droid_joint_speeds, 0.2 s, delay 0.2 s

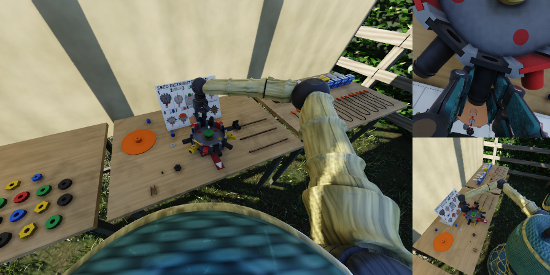R joints 94 25 77 87 94 79 -137, 817 -14 904, 1 0 -100, -31 95 0, 27. Torso joints 646. Base. Head -4 48. Camera 129 -5 1493, 67 -4 -74, -6 -100 0

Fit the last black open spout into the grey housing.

[0.01, 0.00, 0.00, 0.00, 0.01, 0.01, 0.00, 0.64, 0.000, 0.000, 0.000, 0.00, 0.00, 0.00]
